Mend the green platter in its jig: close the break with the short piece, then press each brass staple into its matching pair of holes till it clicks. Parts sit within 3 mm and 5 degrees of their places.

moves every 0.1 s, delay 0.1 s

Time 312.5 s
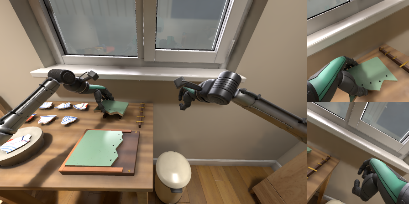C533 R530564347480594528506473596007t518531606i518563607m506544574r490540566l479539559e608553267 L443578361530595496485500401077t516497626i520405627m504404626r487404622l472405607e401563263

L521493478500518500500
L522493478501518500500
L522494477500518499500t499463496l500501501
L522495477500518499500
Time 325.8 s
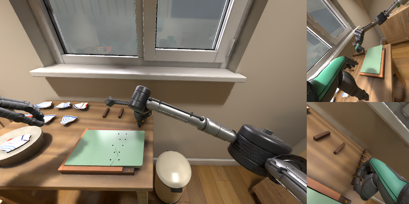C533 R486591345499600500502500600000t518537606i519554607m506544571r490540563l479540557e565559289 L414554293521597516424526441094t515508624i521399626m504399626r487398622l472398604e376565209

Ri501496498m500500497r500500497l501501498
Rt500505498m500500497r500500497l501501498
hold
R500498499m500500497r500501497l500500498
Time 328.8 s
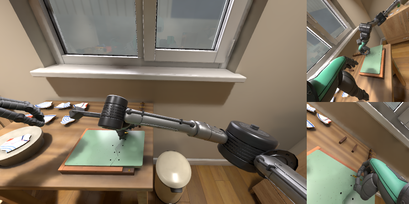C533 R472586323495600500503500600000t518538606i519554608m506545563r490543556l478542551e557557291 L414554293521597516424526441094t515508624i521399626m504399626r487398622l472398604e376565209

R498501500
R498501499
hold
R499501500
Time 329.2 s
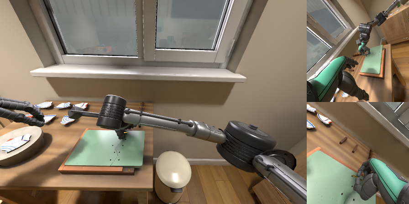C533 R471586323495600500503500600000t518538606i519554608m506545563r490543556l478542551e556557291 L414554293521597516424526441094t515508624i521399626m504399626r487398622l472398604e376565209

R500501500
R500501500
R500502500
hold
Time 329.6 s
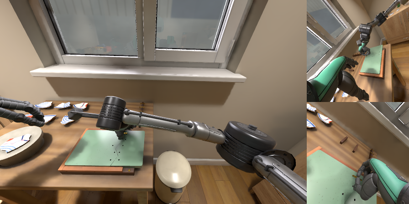C533 R471587323495600500503500600000t517538606i519554608m506545563r490543556l478542551e556558291 L414554293521597516424526441094t515508624i521399626m504399626r487398622l472398604e376565209

R500501500
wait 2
Rt501502499i500498499
Rt500499500i500499500
Ri500501500
Rt500498500i500502500
Rt500497500i500503500
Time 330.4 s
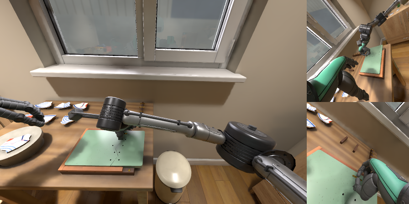C533 R471588323495600500503500600000t517537606i519554608m506545563r490543556l478542551e556558291 L414554293521597516424526441094t515508624i521399626m504399626r487398622l472398604e376565209

Rt500496501i500504500
Rt500496500i499506500m500499504r500498503l500498502
Rt500497500i499505500m500498507r500499503l501497503
Rm500499509r500498506l501498505
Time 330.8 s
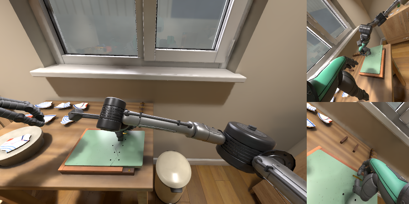C533 R471588323495600500503500600004t517533606i519560608m506544565r490542557l478540552e556558291 L414554293521597516424526441094t515508624i521399626m504399626r487398622l472398604e377565209

Rr500500504
R500498500m500501504r500500502
R500496501r500500502l500500502
R500495504504500500500m500500502
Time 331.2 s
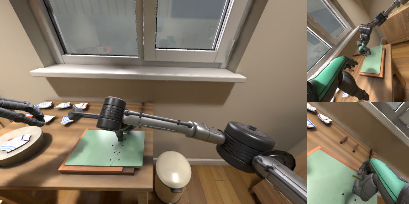C533 R471587323495600500503500600006t517532606i518562608m506543573r490542562l479539556e556558291 L414554293521597516424526441094t515508624i521399626m504399626r487398622l472398604e376565209

R499495508511501500500r500500502l500500502
R498497508512501500500r500500502l500500502
R499501504507500500500
R500504501r500499501
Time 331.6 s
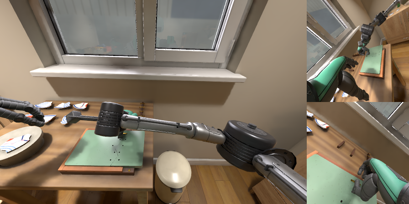C533 R470586326495599513504487599006t517532606i518562608m506543574r490541565l478539559e556557291 L414554293521597516424526441094t515508624i521399626m504399626r487398622l472398604e377565209

R500506500r500499501
R500507500t500500501
R500508500
R501509501
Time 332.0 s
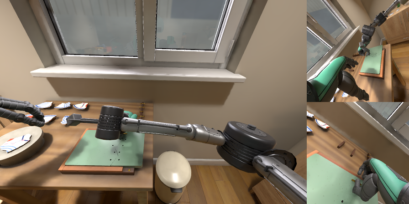C533 R470587327495599514504486599005t517533604i518562608m506543574r490540566l478539559e556558291 L414554293521597516424526441094t515508624i521399626m504399626r487398622l472398604e376565209

R501508501t501498503 L500500501
hold
Rt501497504
hold
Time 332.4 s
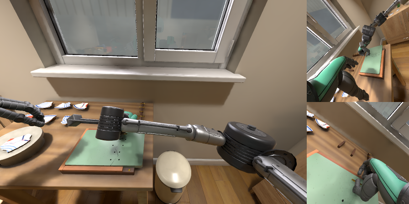C533 R470587327495599514504486599005t517533604i518562608m506543574r490540566l478539559e556558291 L414554293521597516424526441094t515508624i521399626m504399626r487398622l472398604e376565209

Rt501497505
Rt501496505
R502503506t501495505i499501500
R504495513498500501500e505494502
R509490526496500504500t501496504e511492502
R514489541494499507500t500499501e517494500
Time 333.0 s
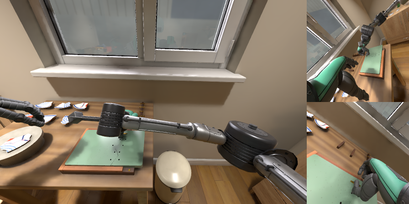C533 R471586328494599512504488599009t518529609i518563608m506543574r490540566l478539559e557557291 L414554293521597516424526441094t515508624i521399626m504399626r487398622l472398604e377565209

R518490549493498508500t500502498e516496499
R518493552493499507500t499503497e510495500
R517497553495499503500
R516501553498499497500
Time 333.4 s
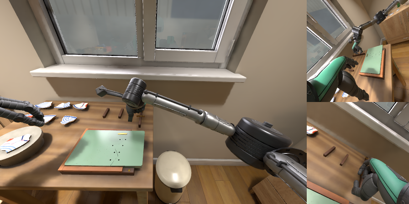C533 R477582347485599502503498600009t518529608i518563608m506543574r490540566l478539559e562554291 L414554293521597516424526441094t515508624i521399626m504399626r487398622l472398604e376565209

R515503552500500493500t500501499
R514505551500500491500
R513506546501500492500
R510507537501500493500
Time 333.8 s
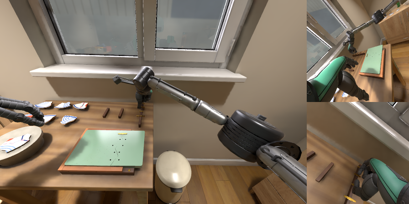C533 R484583370492600499502501600007t517531606i518563608m506543574r490540566l478539559e554549293 L414554293521597516424526441094t515508624i521399626m504399626r487398622l472398604e376565209

R507507524501500495500
R503507510
R501506502
hold
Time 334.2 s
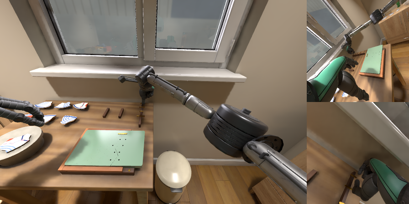C533 R488586380499600499502501600007t517531606i518563608m506543574r490540566l478539559e545546293 L414554293521597516424526441094t515508624i521399626m504399626r487398622l472398604e377565209

hold
R499500500
hold
hold
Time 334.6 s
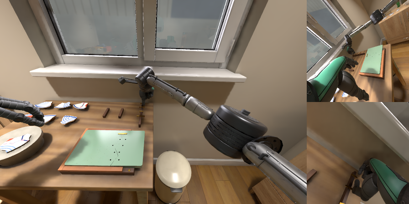C533 R488587381500600500502500600007t517531606i518563608m506543574r490540566l478539559e545547293 L414554293521597516424526441094t515508624i521399626m504399626r487398622l472398604e376565209

hold
R497504504
R495508507
R496511505
R498510502
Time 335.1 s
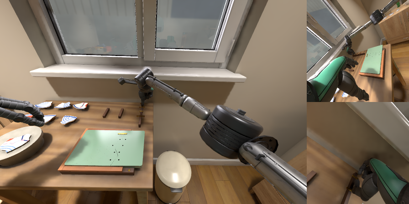C533 R487589382499600499502501600007t517531606i518563608m506543574r490540566l478539559e542546292 L414554293521597516424526441094t515508624i521399626m504399626r487398622l472398604e376565209

R501507500
R500503499i500500501
hold
Rt500502500i500498501
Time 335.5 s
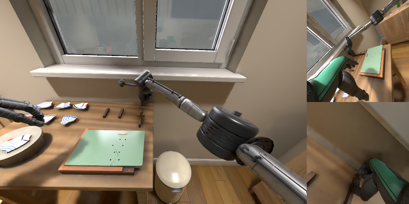C533 R487591383499600500502500600007t517531606i518563607m506543574r490540566l478539559e541547292 L414554293521597516424526441094t515508624i521399626m504399626r487398622l472398604e376565209

Rt500505500i500496501
hold
Ri500496501
Ri500496500
Rt500501500i500496500
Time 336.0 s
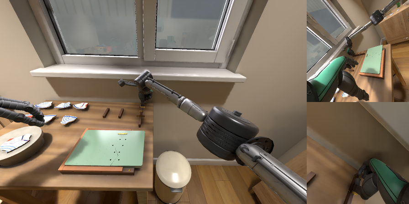C533 R487591383499600500502500600001t517536606i518560607m506543574r490540566l478539559e541547292 L414554293521597516424526441094t515508624i521399626m504399626r487398622l472398604e376565209

Rt500501500i500496500
Rt500502500i500496501
Rt500502500i500496501
Rt500503500i500496501
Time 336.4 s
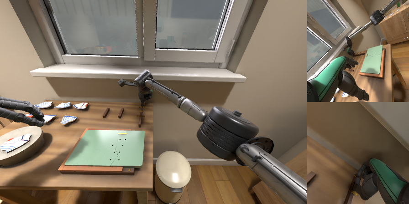C533 R487591383499600500502500600000t517537606i519555607m506543574r490540566l478539559e541547292 L414554293521597516424526441094t515508624i521399626m504399626r487398622l472398604e376565209

Rt500500499i500499500
Rt501502498i501498498m500500498r500500498l501500498
Rt501503498m500500497r500500497
Ri500497499m500500497r500500497l501500497
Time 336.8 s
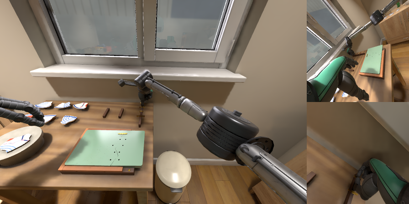C533 R487591383499600500502500600000t518538606i519554607m506543574r490540565l479539559e541547292 L414554293521597516424526441094t515508624i521399626m504399626r487398622l472398604e376565209

Rm500500497r500500497
Rm500500497r500500497l500500498
Rt500504498m500500497r500500497l500500498
R500502499
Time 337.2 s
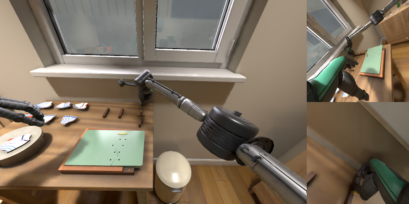C533 R487591383499600500502500600000t518538606i519555607m507543570r490540561l479539556e541547292 L414554293521597516424526441094t515508624i521399626m504399626r487398622l472398604e376565209

R500499499i501496498m500500497r500501497l501501498
R500494498
R499486490500500502500m500500497l500501498e516497503
R498480480500501505500
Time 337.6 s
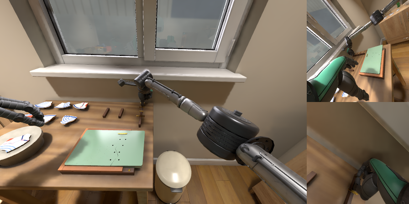C533 R486590382499600500502500600000t517538606i519554607m507543566r490541558l479540553e541547292 L414554293521597516424526441094t515508624i521399626m504399626r487398622l472398604e377565209

R496483466500501509500m500501498r499501498l500501499
R494489454500500511500
R494492448500500512500
R494493448499501512500m500501499r500502499l500501499e535515493
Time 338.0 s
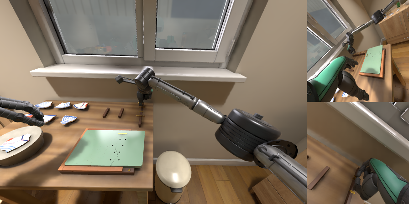C533 R484583369488599501503499600000t517538606i519554607m507544564r490542557l479541552e556551292 L414554293521597516424526441094t515508624i521399626m504399626r487398622l472398604e376565209

R492494448499501509500e526511494
R491496448e515508495
R490499447498500498500e503505498
R489499448498500493500e493500501
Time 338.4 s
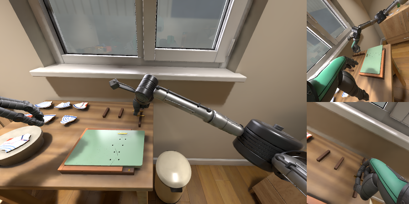C533 R480581347476597502504499600000t517538606i519554607m507545563r490543556l478542551e568556290 L414554293521597516424526441094t515508624i521399626m504399626r487398622l472398604e376565209

R488501448499499490500e485498503
R489501450499499489500e481497504
R491502457499500490500e481498503
R493502468499500492500e483499502
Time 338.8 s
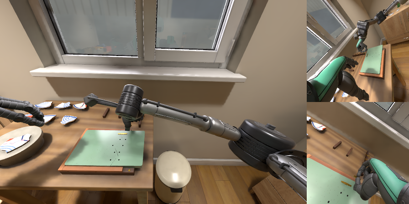C533 R476581326488599501504500600000t517538606i519554607m507545563r490543556l478542551e563556291 L414554293521597516424526441094t515508624i521399626m504399626r487398622l472398604e376565209

R496504481e490500501
R498507491499500498500
R499507496
R500505499
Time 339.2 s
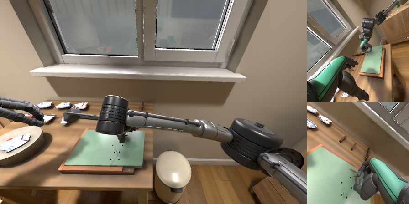C533 R474583316495600500504500600000t517538606i519554607m507545563r490543556l478542551e559556291 L414554293521597516424526441094t515508624i521399626m504399626r487398622l472398604e376565209

R500504499
R500504500
R500504500
R500503500
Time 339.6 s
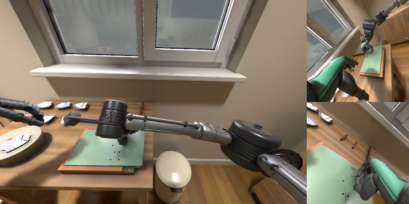C533 R474585316495600500504501600000t517538606i519554607m507545563r490543556l478542551e559557291 L414553293521597516424526441094t515508624i521399626m504399626r487398622l472398604e376565209

hold
R500501500
hold
hold
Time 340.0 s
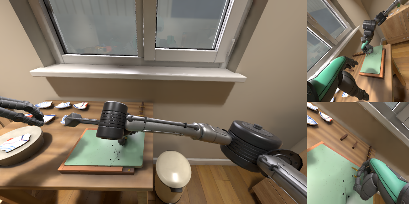C533 R474586316495600500504500600000t517538606i519554607m507545563r490543556l478542551e559557291 L414554293521597516424526441094t515508624i521399626m504399626r487398622l472398604e376565209

hold
R499501500500499500500
R498501500
R498501500500499500500
R498501500
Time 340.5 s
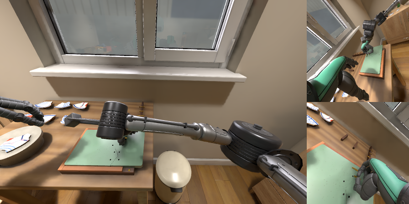C533 R473586316495600500503500600000t517538606i519554607m507545563r490543556l478542551e559557291 L414554293521597516424526441094t515508624i521399626m504399626r487398622l472398604e376565209

R498501500
R498501500
R499501500
hold
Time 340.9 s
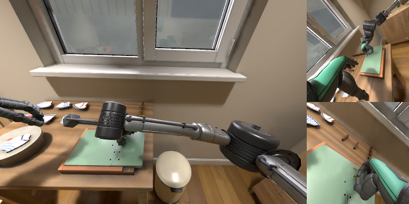C533 R472586316495600500502500600000t517538606i519554607m507545563r490543556l478542551e558557291 L414554293521597516424526441094t515508624i521399626m504399626r487398622l472398604e376565209

R501501500
R500501500
R500502500
R500502500
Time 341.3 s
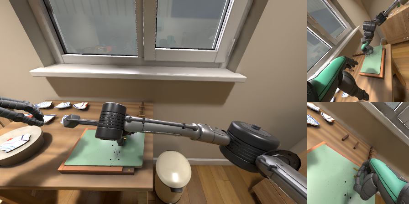C533 R472587316495600500502500600000t517538606i519554607m507545563r490543556l478542551e558557291 L414553293521597516424526441094t515508624i521399626m504399626r487398622l472398604e376565209

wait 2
Rt500502500i500498499
Rt500500501i500501500
Rt500499500
Rt500498500i500502500
